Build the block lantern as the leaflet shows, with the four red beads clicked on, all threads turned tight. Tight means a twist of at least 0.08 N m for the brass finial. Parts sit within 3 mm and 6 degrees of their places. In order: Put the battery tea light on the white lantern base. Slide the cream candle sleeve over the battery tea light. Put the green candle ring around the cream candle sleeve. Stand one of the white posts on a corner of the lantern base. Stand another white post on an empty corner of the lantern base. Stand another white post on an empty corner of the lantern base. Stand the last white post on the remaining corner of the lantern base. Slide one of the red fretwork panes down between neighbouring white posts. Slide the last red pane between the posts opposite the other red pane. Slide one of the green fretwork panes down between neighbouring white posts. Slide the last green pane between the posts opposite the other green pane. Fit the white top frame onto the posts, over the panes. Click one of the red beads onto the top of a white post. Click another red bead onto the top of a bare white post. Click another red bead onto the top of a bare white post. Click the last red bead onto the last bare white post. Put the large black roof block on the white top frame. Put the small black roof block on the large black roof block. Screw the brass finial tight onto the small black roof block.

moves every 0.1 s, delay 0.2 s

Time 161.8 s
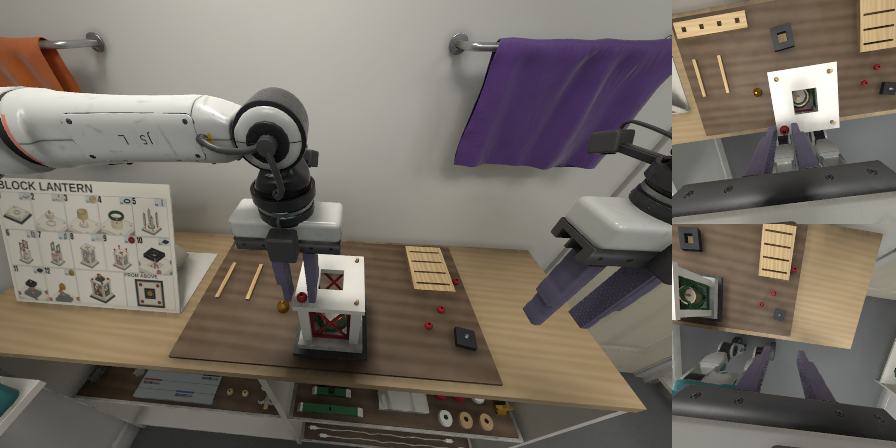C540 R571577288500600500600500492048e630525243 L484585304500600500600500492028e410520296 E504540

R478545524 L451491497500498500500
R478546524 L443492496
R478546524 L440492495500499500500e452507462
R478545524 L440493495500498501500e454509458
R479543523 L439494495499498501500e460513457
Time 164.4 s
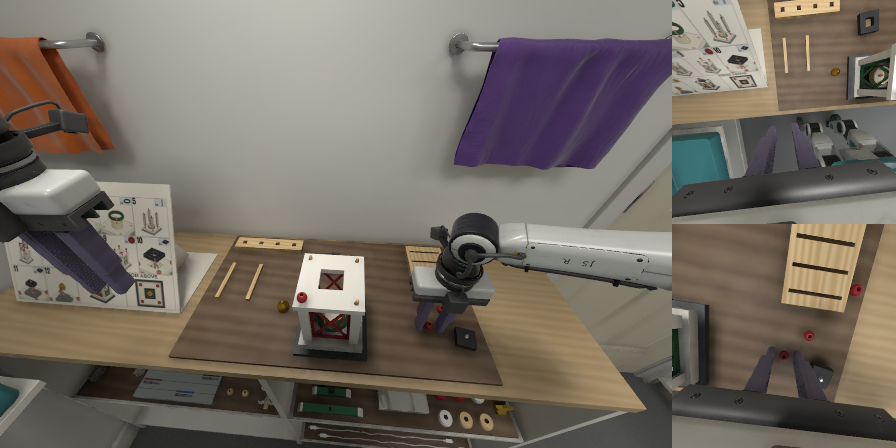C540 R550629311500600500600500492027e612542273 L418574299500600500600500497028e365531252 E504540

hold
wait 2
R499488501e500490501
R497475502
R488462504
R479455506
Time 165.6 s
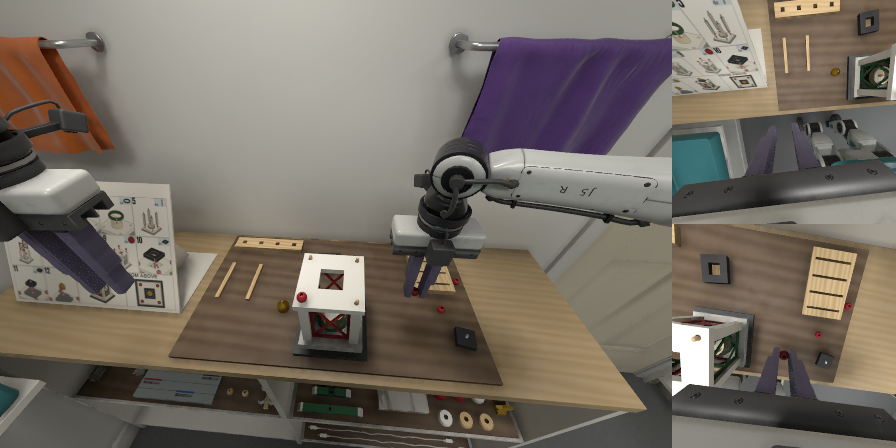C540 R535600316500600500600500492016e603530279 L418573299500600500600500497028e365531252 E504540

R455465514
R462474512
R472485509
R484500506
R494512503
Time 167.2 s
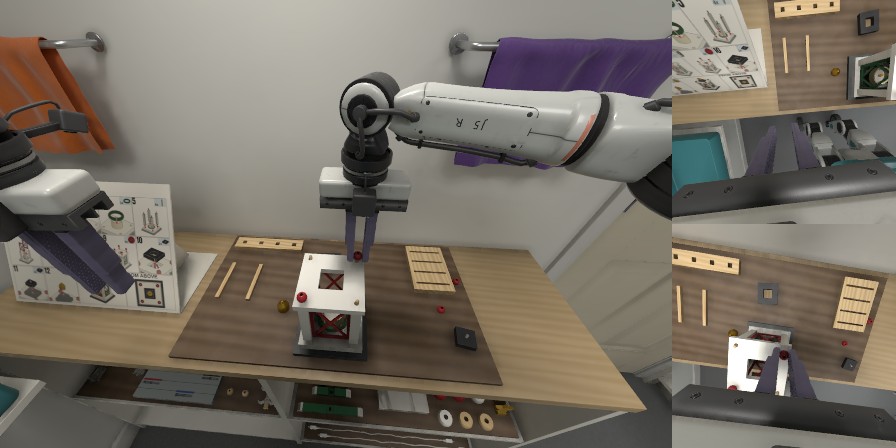C540 R510587324500600500600500492016e576522290 L418573299500600500600500497028e365531252 E504540

R500508500
R500509500
R500507500
R500504499
R501500499
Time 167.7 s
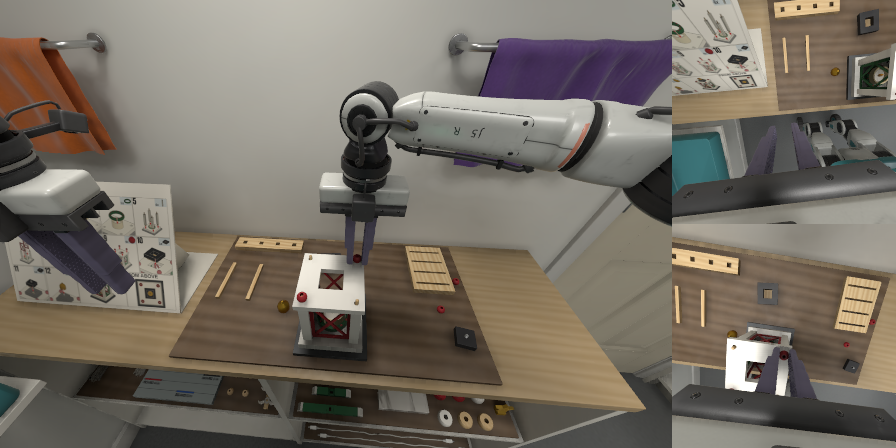C540 R509589325500600500600500492017e576523291 L418574299500600500600500497028e365531252 E504540

R501498500
R500496500
hold
hold
hold
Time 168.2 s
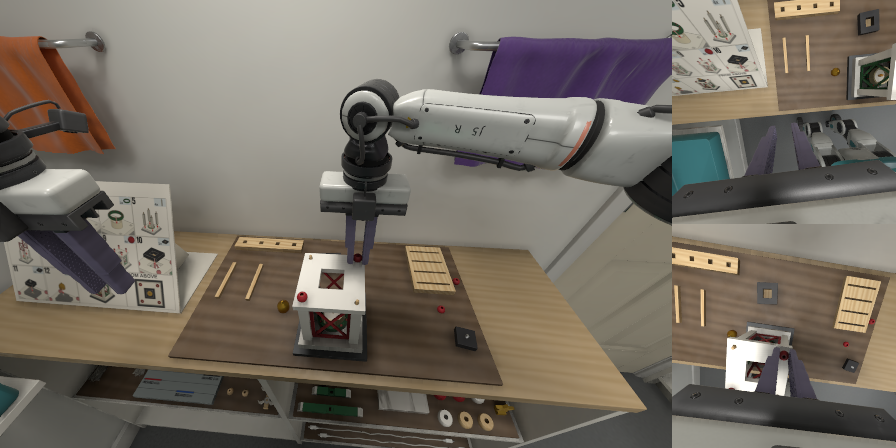C540 R510588325500600500600500492016e576522290 L418573299500600500600500497028e365531252 E504540

R500501500
R500502500500500500511
R500502500
hold
hold
hold
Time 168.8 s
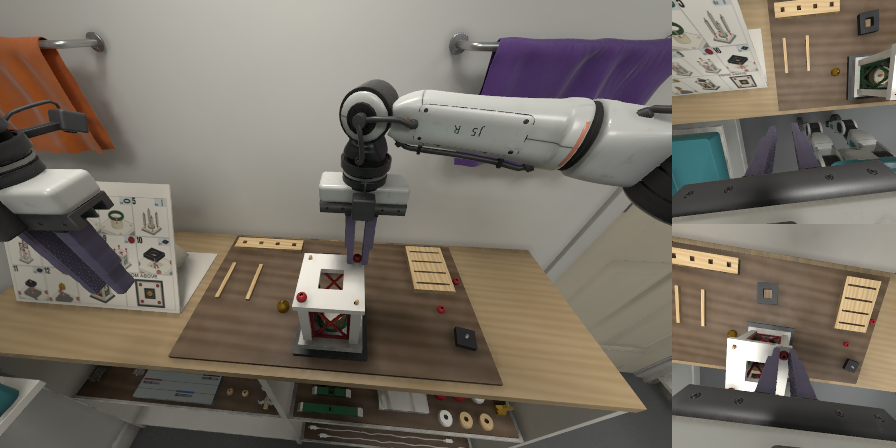C540 R509589325500600500600500492016e576523290 L418573299500600500600500497028e365531252 E504540

hold
R500498500
R501488500
R504480499
R517485499
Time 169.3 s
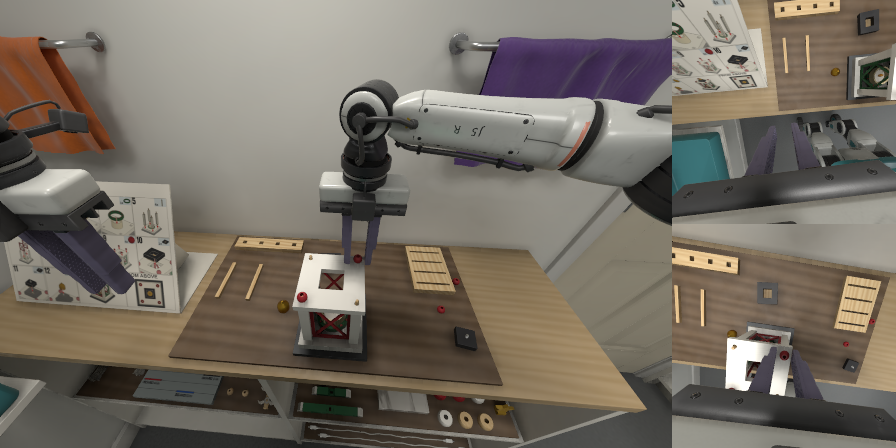C540 R510588325500600500600500492027e576523290 L418573299500600500600500497028e365531252 E504540

R530498498
R540517498e534506490
R545532497500500500506
R546539497
R545541497
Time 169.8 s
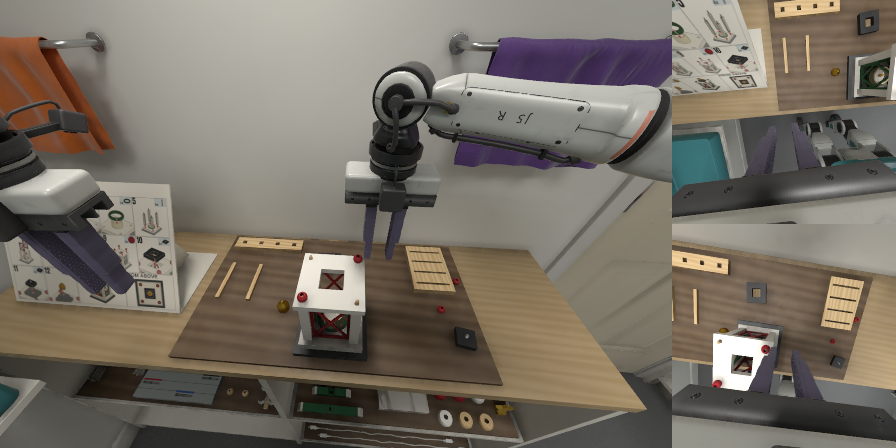C540 R521586324500600500600500492027e587521287 L418573299500600500600500497028e365531252 E504540

R545542497
R544541497
R542539497
R539536498
R530528498
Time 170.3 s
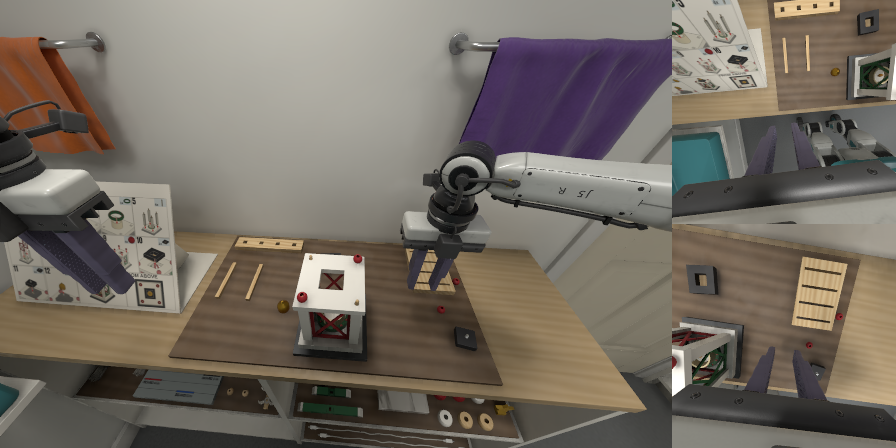C540 R546608322499600500600501492033e607533277 L418574299500600500600500497028e365531252 E504540

R520519499
R510509500
hold
hold
hold
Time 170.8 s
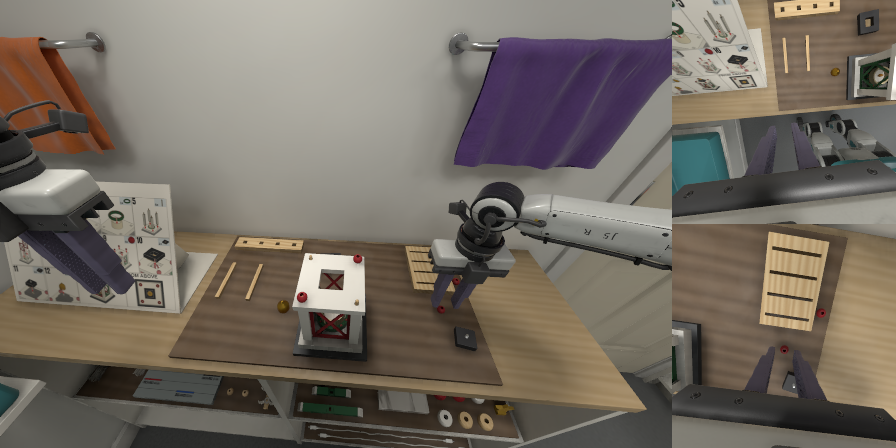C540 R561622321500600500600500492033e614539270 L418574299500600500600500497028e365531252 E504540

hold
R500508500e499501502
R500517500e497503503
R500519500
R500515500
R500509499
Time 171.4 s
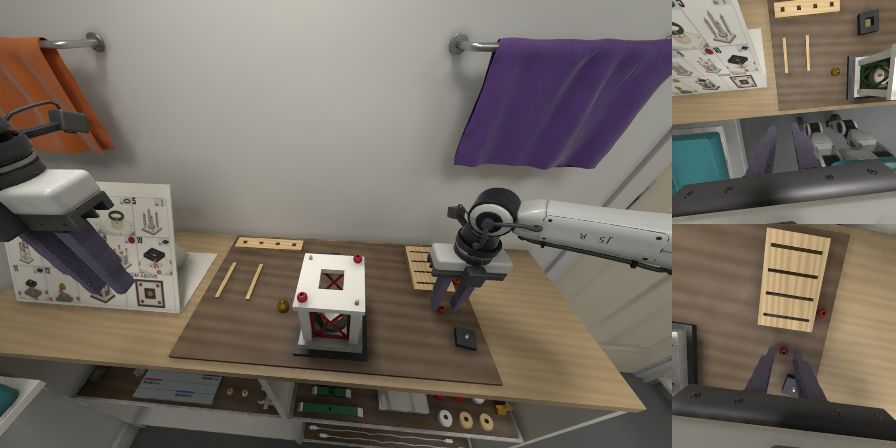C540 R561625321500600500600500492033e614540271 L418574299500600500600500497028e365531252 E504540

hold
hold
R500499500500500500474
hold
R500500500
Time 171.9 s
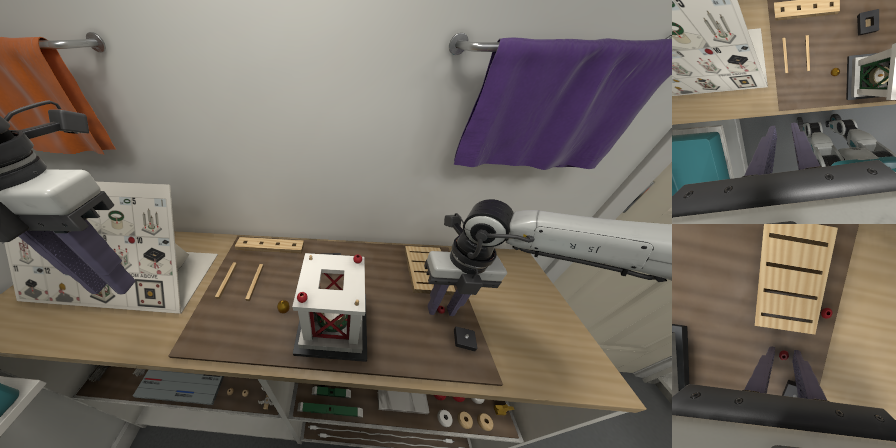C540 R561629321500600500600500492033e613542271 L418574299500600500600500497028e365531252 E504540

hold
hold
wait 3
R499489500
R496476499
R487466495
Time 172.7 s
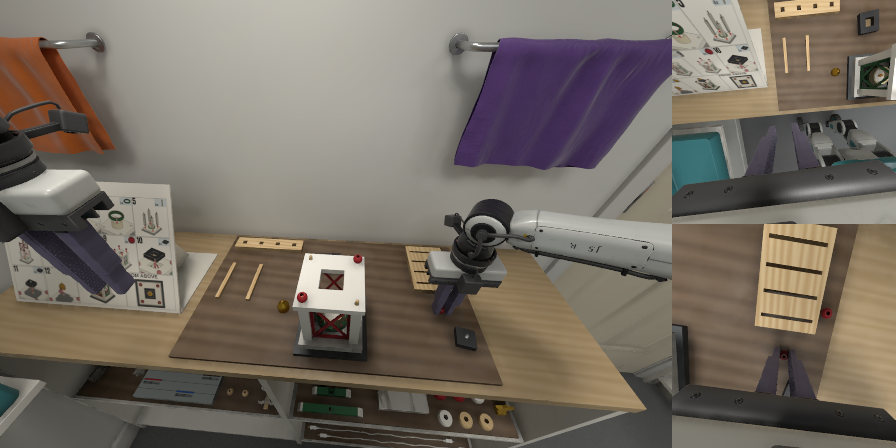C540 R561629321500600500600500492016e613541271 L418574299500600500600500497028e365531252 E504540

R477461491
R469457489
R464455487
R459458484
R455462483e475477516
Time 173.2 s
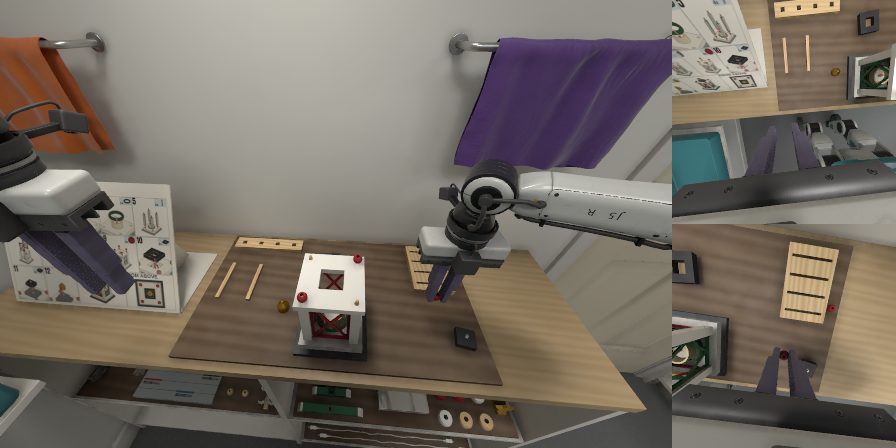C540 R549608317500600500600500492016e611534273 L418574299500600500600500497028e365531252 E504540

R453466482e470477517
R451469482e466480517
R452472482e465482515
R454473483e464481512
R462480485e469486509
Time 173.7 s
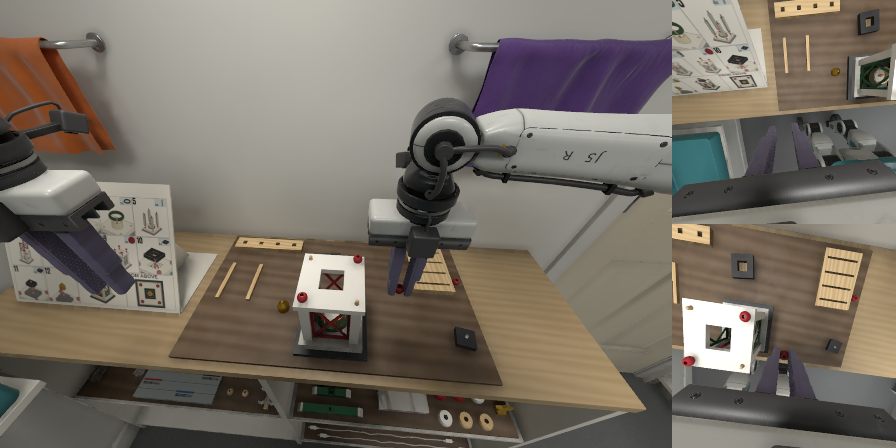C540 R524588307500600500600500492016e597522282 L418574299500600500600500497028e365531252 E504540

R472489489
R484503494
R493513498
R498512500
R500504500500499500500
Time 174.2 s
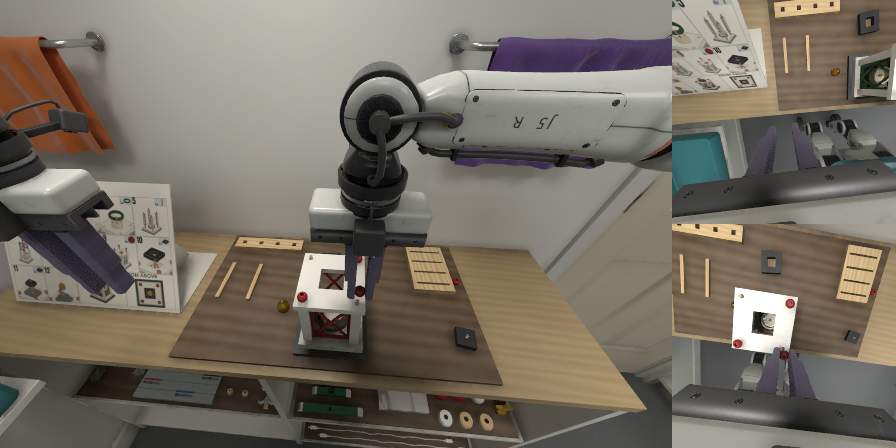C540 R508583301500600500600500492016e582516287 L418573299500600500600500497028e365531252 E504540

hold
hold
R500502501
R500504501
R500506501
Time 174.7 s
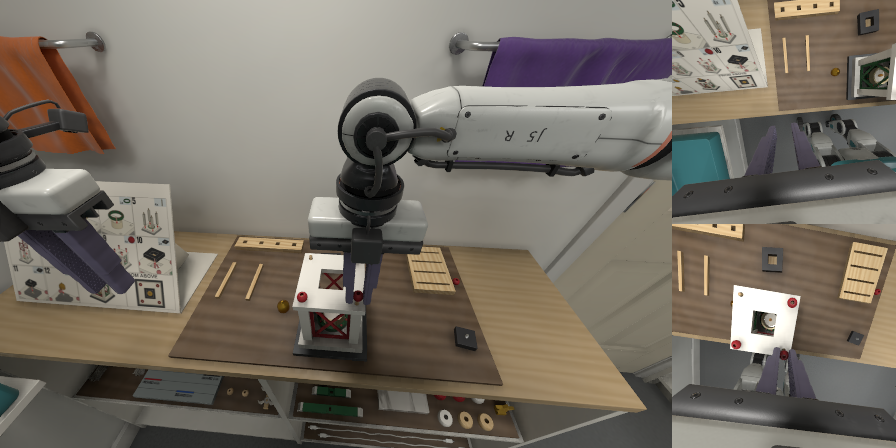C540 R508585301500600500600500493016e582517287 L418573299500600500600500497028e365531252 E504540

R500506500
R500507500
R500508500
R500508500
R500508500
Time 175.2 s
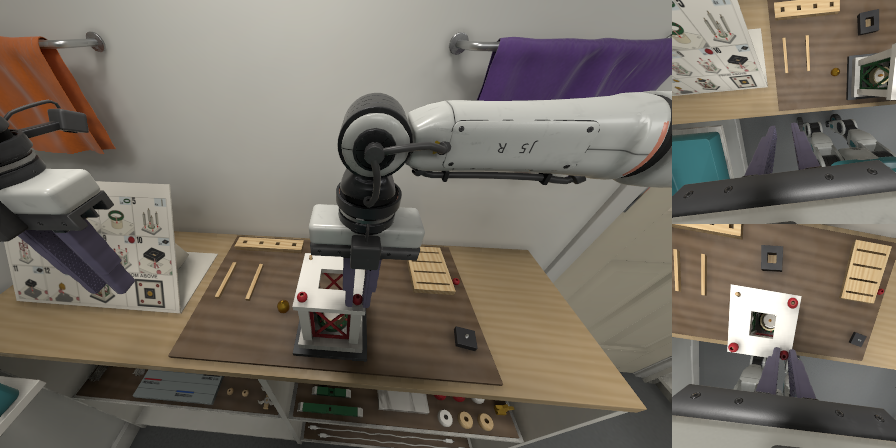C540 R508588302500600500600500493016e582519288 L418573299500600500600500497028e365531252 E504540

R500508500
hold
R501503500
R501499499
R500497500
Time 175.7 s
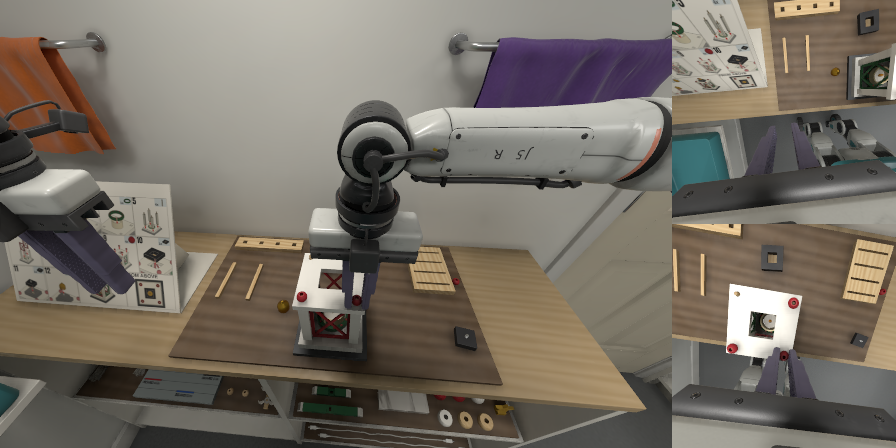C540 R508589302500600500600500493016e581520288 L418574299500600500600500497028e365531252 E504540

R500495500
hold
hold
hold
R500501500
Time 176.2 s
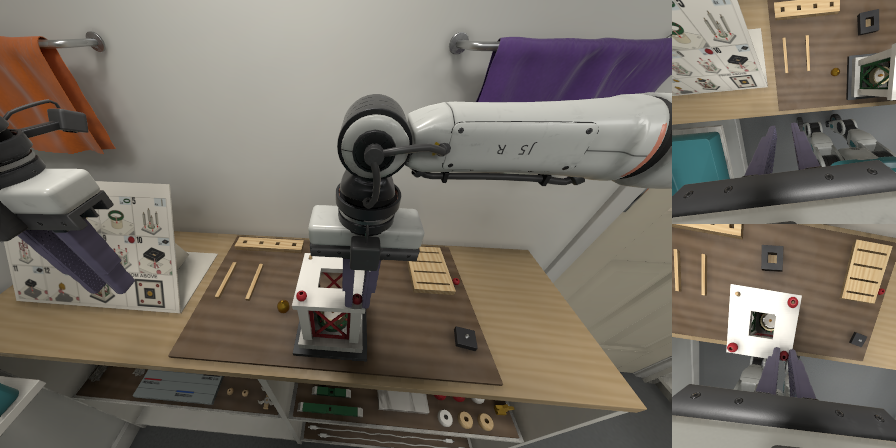C540 R508588302500600500600500493015e582519288 L418573299500600500600500497028e365531252 E504540

R500502500500500500512
R500502500
hold
hold
hold
hold
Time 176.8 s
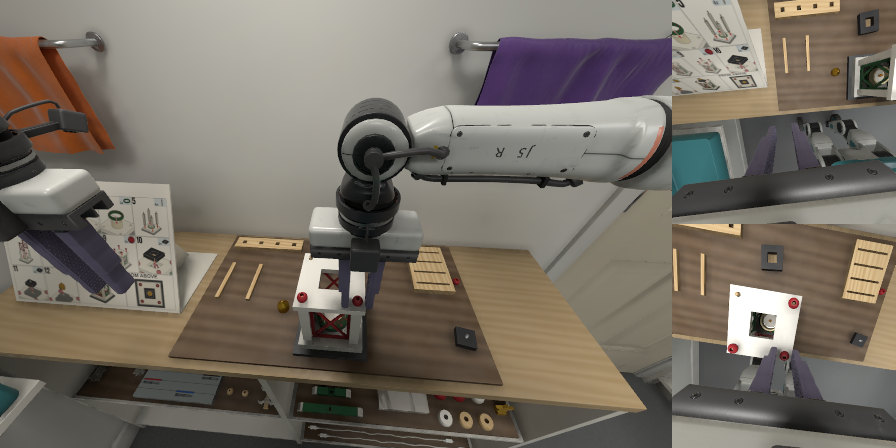C540 R508589302500600500600500493028e582520288 L418573299500600500600500497028e365531252 E504540

R500498500
R501489500
R504480502500502500500
R514482508500509500500
R527491515500516500500
R538505522500522500500e530501488
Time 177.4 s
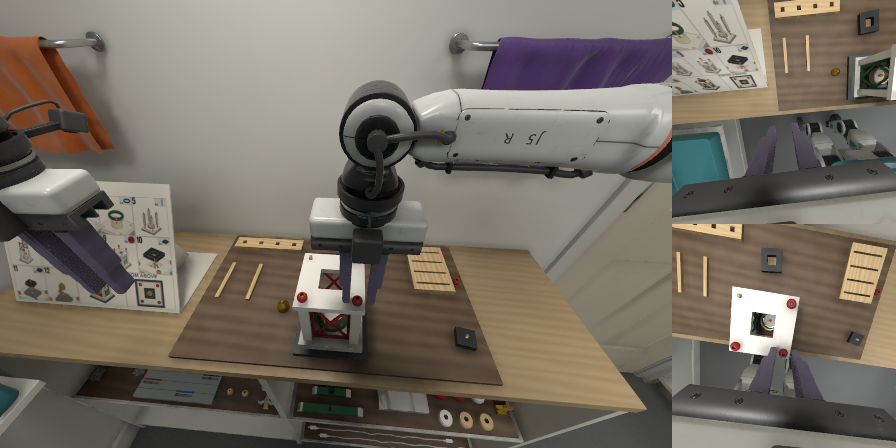C540 R508584302500600500600500491027e582517287 L418573299500600500600500497028e365531252 E504540

R545517525500527500506
R547525525500530500500
R546529525500530500500
R545531525500529499500
R545531525500529499500
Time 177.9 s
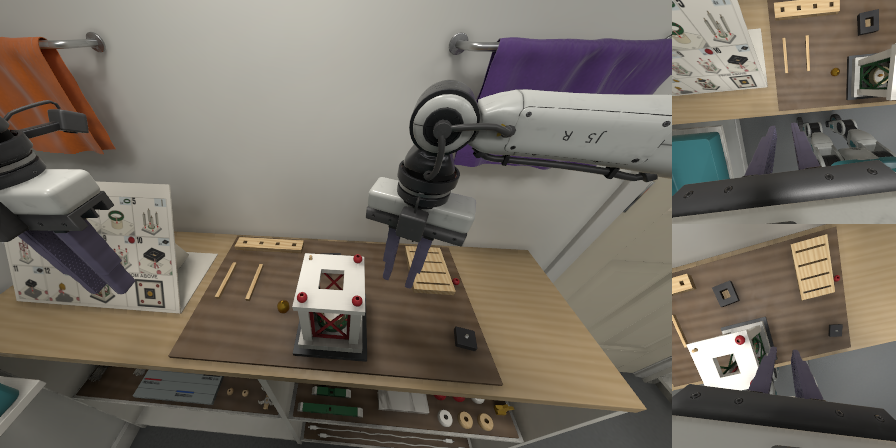C540 R529588313500600500586500449027e597520281 L418574299500600500600500497028e365531252 E504540

R545530525501530500500
R545530525501530500500
R545530525500529499500e510513494
R544529525500528499500e507510495
R542528523501527500500
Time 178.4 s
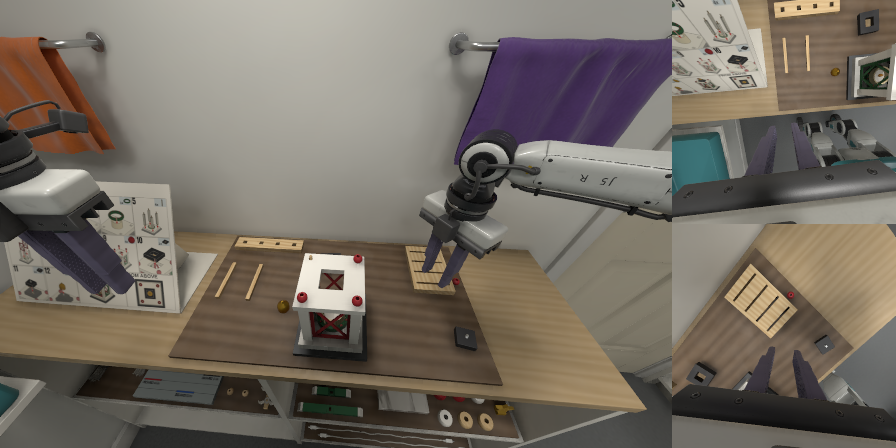C540 R554605327500600500545500411033e608530275 L418574299500600500600500497028e365531252 E504540

R539526521501526500500
R530520517501520499500
R519513512501513499500
R509506506501506500500
hold
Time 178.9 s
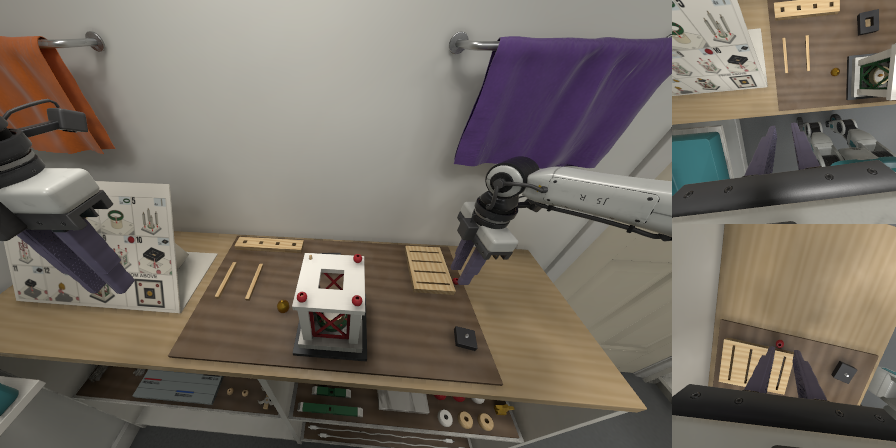C540 R576620339500600500497500400033e610536274 L418573299500600500600500497028e365531252 E504540

hold
hold
R500500500
hold
R500505500
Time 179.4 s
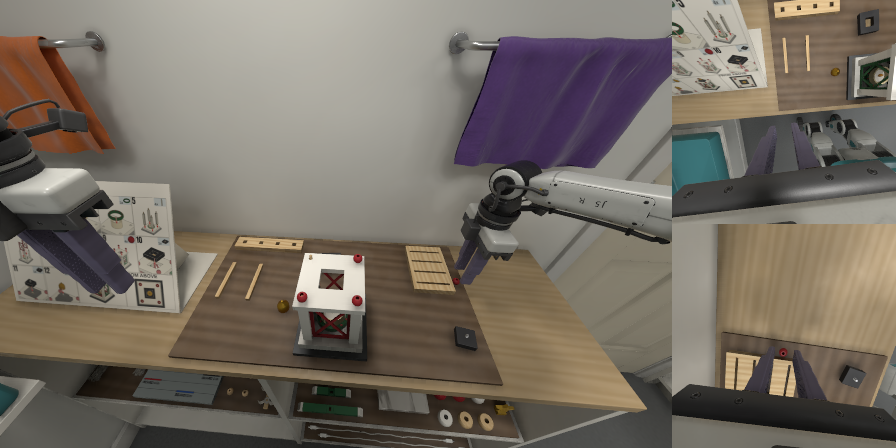C540 R578621340500600500492500400033e610537274 L418573299500600500600500497028e365531252 E504540

R500513500
R500518500
R500517500
R499512500
hold
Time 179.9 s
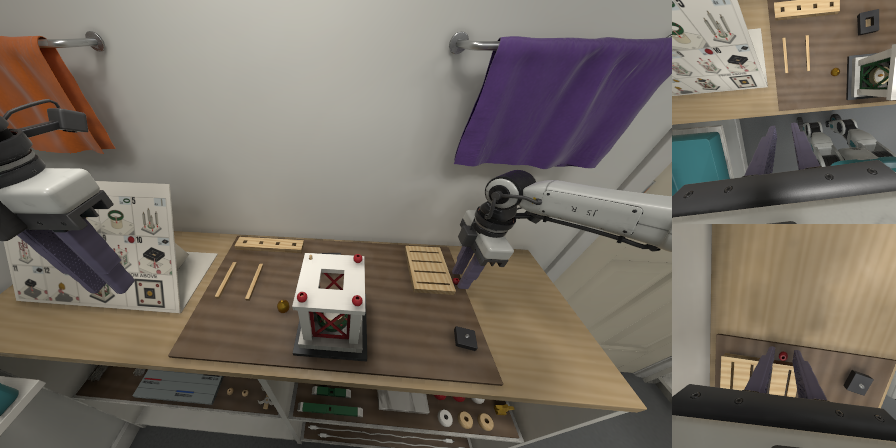C540 R579627340500600500492500400033e610539274 L418573299500600500600500497028e365531252 E504540

R500501500
R501500500500500500474
hold
R500500500
hold
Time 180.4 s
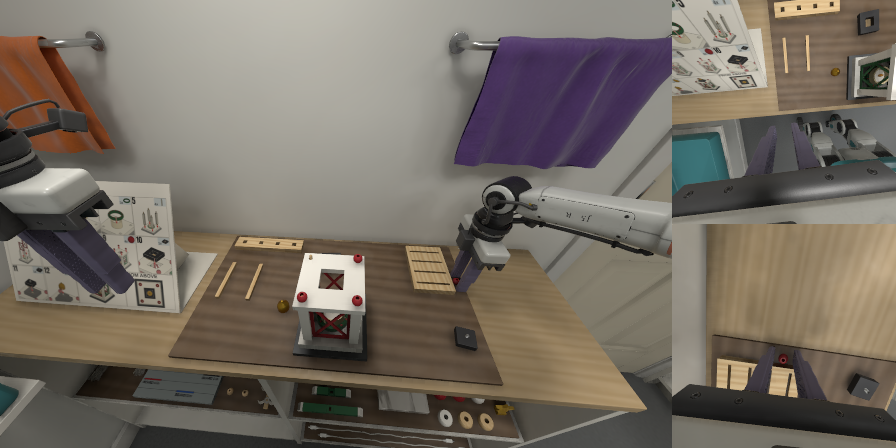C540 R579629340500600500492500400033e610541275 L418573299500600500600500497028e365531252 E504540

hold
hold
hold
hold
R498489500
R494476499
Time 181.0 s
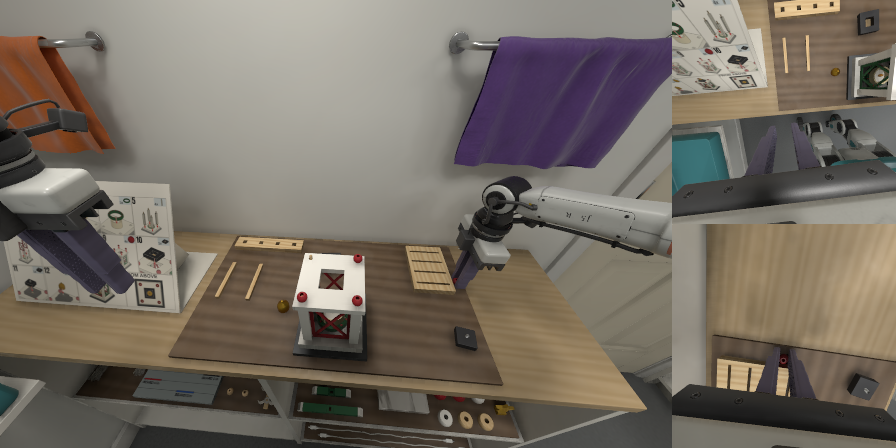C540 R578629340500600500492500400015e610541275 L418573299500600500600500497028e365531252 E504540

R481469497
R467469494
R456467493
R451465493e481479513
R450465492
